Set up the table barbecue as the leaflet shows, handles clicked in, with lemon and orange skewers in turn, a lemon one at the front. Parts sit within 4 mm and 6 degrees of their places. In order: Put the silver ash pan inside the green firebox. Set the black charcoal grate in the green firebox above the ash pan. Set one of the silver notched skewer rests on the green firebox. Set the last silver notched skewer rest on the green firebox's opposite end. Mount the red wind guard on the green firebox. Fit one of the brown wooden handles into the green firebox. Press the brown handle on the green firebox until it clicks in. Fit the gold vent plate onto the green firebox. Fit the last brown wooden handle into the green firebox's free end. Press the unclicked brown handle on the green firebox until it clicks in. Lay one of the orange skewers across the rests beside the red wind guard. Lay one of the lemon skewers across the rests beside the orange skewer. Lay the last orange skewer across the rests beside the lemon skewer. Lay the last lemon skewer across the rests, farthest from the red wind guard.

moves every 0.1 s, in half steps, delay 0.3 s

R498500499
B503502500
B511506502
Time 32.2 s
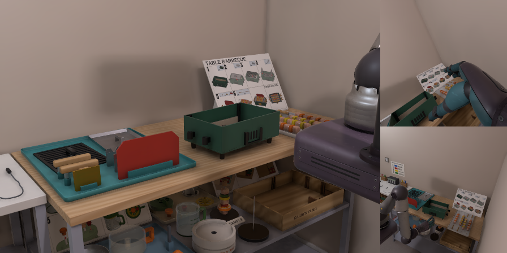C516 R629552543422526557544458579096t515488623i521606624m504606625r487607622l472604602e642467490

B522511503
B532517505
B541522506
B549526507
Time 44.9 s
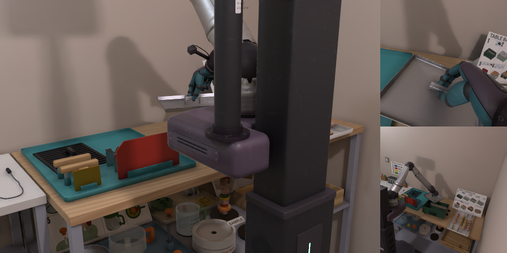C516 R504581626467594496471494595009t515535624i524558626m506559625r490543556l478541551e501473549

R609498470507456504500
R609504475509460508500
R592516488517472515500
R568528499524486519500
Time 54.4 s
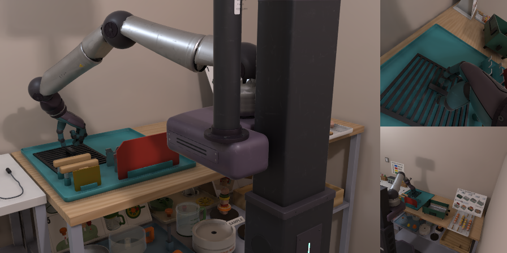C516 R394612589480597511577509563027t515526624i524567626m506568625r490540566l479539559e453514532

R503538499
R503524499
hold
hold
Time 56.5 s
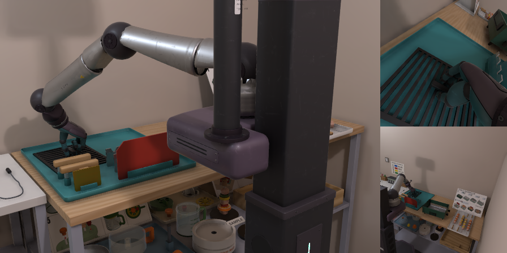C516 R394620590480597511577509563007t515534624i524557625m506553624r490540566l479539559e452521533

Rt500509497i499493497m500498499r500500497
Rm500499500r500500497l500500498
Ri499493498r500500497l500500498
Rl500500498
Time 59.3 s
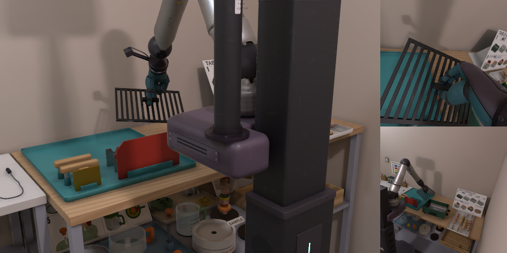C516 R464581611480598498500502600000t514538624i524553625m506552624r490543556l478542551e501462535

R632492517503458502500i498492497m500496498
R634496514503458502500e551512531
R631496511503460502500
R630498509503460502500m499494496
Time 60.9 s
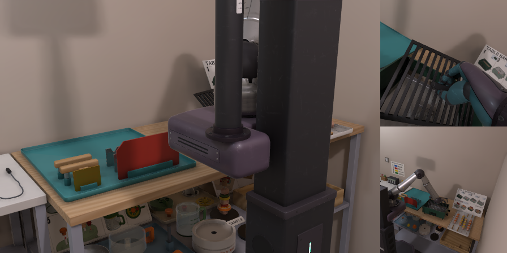C516 R536589623466594508439472574000t514538624i524554625m506550623r490543556l478542551e549476556

hold
hold
R498494496494506494500
R496496495486510485500e458482496
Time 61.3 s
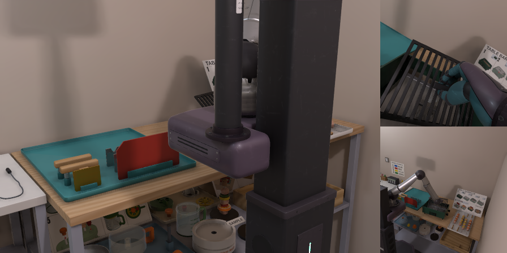C516 R536590623465593509439470574000t515538624i524554625m506550623r490543556l478542551e551478557

R492496493481514477500
R492496493479514473500
R494496491479514473500
R495496492480514476500
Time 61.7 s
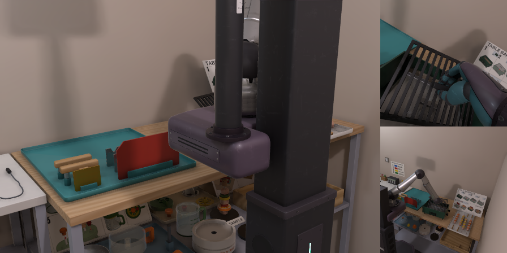C516 R536591623470595505440478577000t515538624i524554625m506550623r490543556l478542551e548477557

R501494491489508484500
R506496487
R508496486499500497500
R507496488
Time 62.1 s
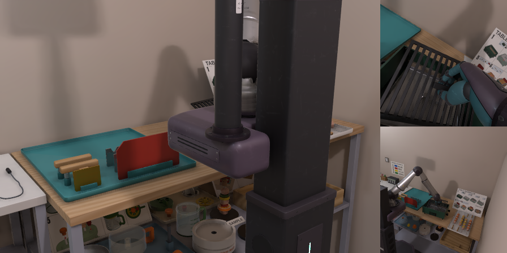C516 R535592621485599494445497584000t515538624i524554625m506550623r490543556l478542551e537473555

R501494491500502500500
R497494489499504502500
R497496489499506502500
R499496490499506502500
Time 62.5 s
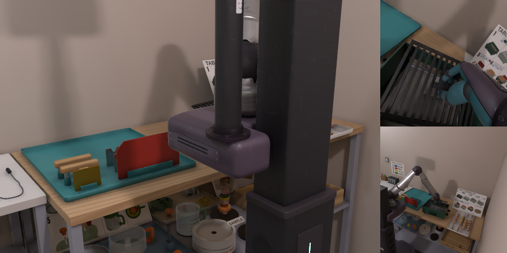C516 R536593620488599492446500584000t515538624i524554625m506551623r490543556l478542551e536472555

R501500494
R502502497498502499500
R502504501498500496500
R501504503496500495500
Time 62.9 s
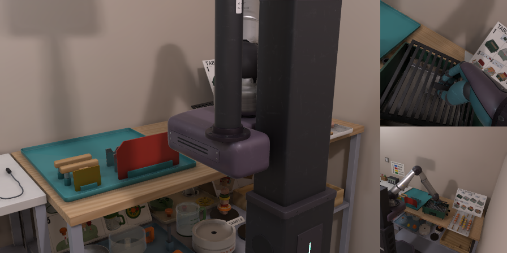C516 R536593618487599492449500586000t515538624i524554625m506551623r490543556l478542551e536472554

Rm500495498
hold
hold
R499492497500500500500
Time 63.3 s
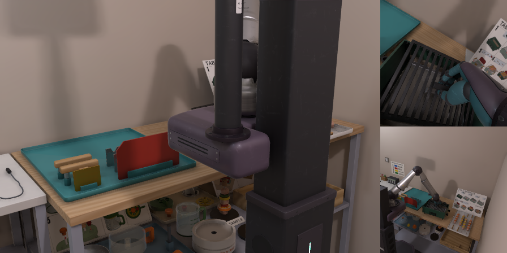C516 R536595619488599490449503586000t515538624i524554625m506551623r490543556l478542551e535473555

hold
hold
R499500502492502493500
R497506505486502485500
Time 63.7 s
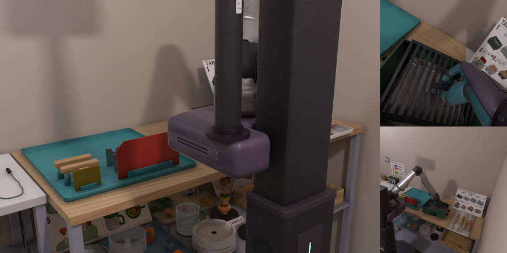C516 R536595619489599489449504586000t515538624i524554625m506551624r490543556l478542551e535473556

R492512509479502480500
R489516510478502478500
R489522510474500477500
R487524513473500475500
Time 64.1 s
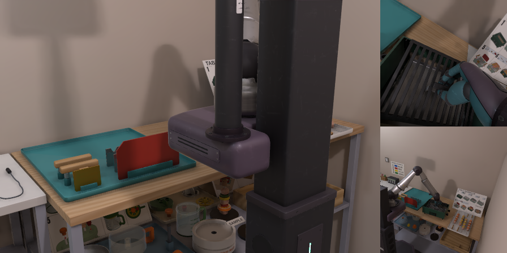C516 R536597619494598483450511586000t515538624i524554625m506551624r490543556l478542551e532474557

R486522512476500478500
R486514512483500482500i499495498m499497498
R487506511i499498500m499500500
hold
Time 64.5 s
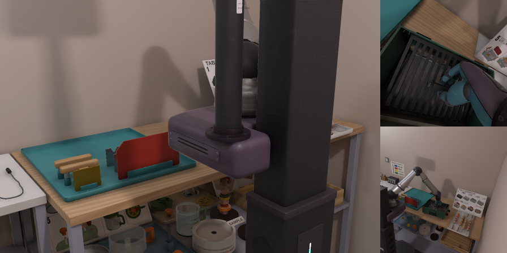C516 R536602620509594467454533582000t514535624i523551624m506548623r490543556l478542551e518481562

Rt503521493i499496498m500499499
hold
hold
R493494503502500501500
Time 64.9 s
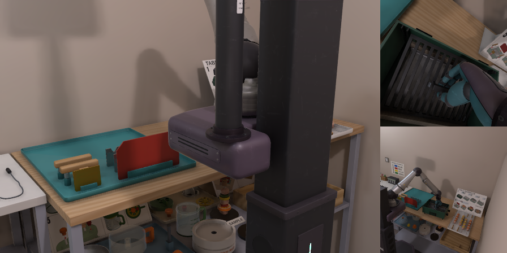C516 R535603620512592463455538581000t513533625i522550624m505546623r490543556l478542551e515483563

R497488498504500505500
R502482492508500507500
R505474489509498508500
R503466490509498508500t503518494i498493497m500495497
R502462492509500508500t503515495i498490496m499493496e513476482
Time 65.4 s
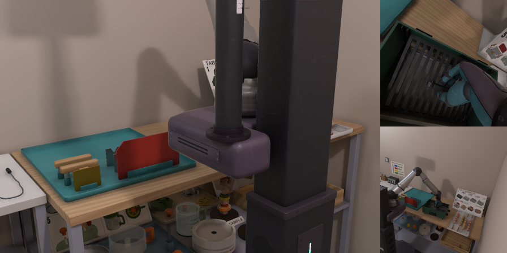C516 R536603620511593465455536582000t513535624i523551624m506548623r490543556l478542551e516482563

R501456494508500507500e506478483
R501456494t503513496i498491497m499492495e501480482
R501464494
R502468497
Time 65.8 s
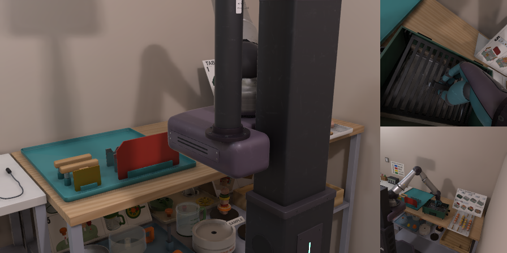C516 R536598619506596471453528584000t514539623i524553625m505550624r490543556l478542551e520477559

R501476498
hold
hold
hold
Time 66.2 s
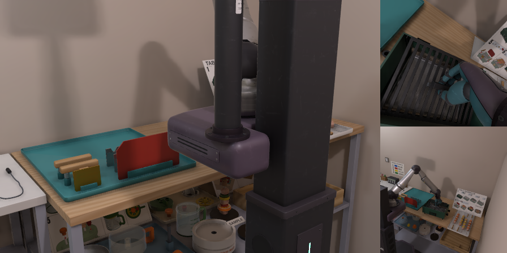C516 R536593618505596471453528584000t514539624i523554625m505550624r490543556l478542551e520474556

R502498497502500501500
R504502493503500502500t502512495i499491496
R505508491503502502500
R504512493
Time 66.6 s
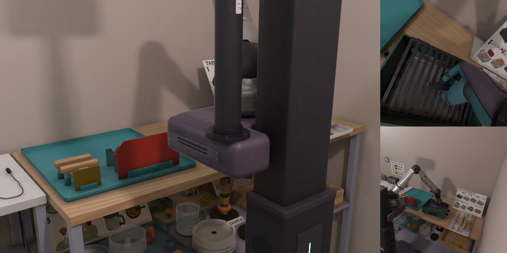C516 R536593618505596471453528584000t514539624i523554625m505550624r490543556l478542551e520474556

R503514495
R500514496500500500500
R499512497497500498500t502511497m500492495
R498512499492500493500
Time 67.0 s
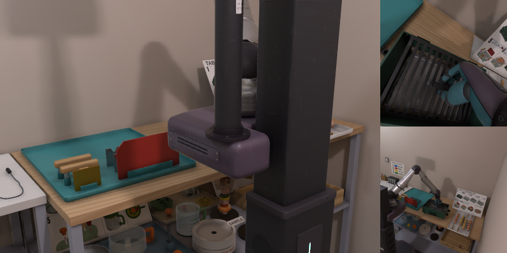C516 R537595618504596472453526584000t514539623i524553624m505550624r490543556l478542551e522475557

R497512501487500487500
R495514504483500482500
R494516506480500483500
R494516506482500484500
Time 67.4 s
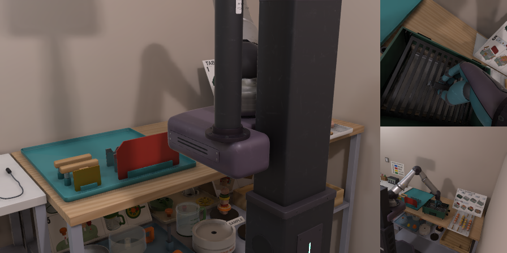C516 R537599618506595469454530584000t514539624i524553624m506550623r490543556l478542551e521477559

R495512504485500486500
R496506502490498489500
R495500501
R497496501t501510496i497490496
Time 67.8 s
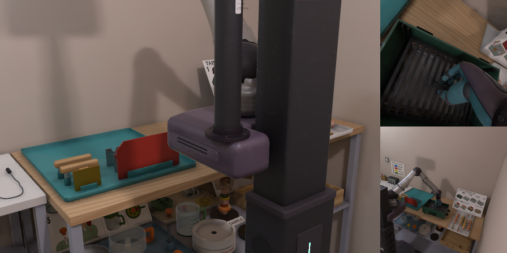C516 R536602619516590458458544579000t514539624i524553624m506550623r490543556l478542551e513483562

hold
hold
hold
R501496498502500504500t501505499i499495499m499496498
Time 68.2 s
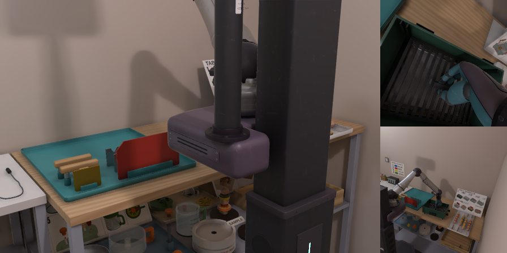C516 R536604619519587455459549577000t514539623i523553624m506550623r490543556l478542551e509487564

R502494497506500506500t501500500i501500500m500500501
R503492495511500509500t500498500i500502500m500502500
R503490495516500512500t500500499i500501500m500500499
R503490495518502516500t500498500i500502500m500501499e539472489
R502490497522502518500t500499500i500500499e547472489
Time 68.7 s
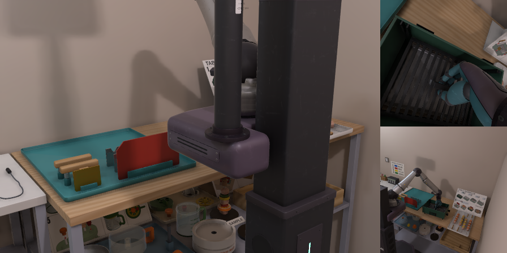C516 R536604619517588457458546578000t514538624i524554624m506551624r490543556l478542551e510486564

R498490499524500519500t500490501i501511501m501514500r500499502l500499501
R496488502524500519500i501514501m500517500r500498506l501498505
R496490502521500520500t501492501i500513501m500516500r500499504l500498504
R498494499517500518500t501496500i499504500m499510500r500497504l501498504
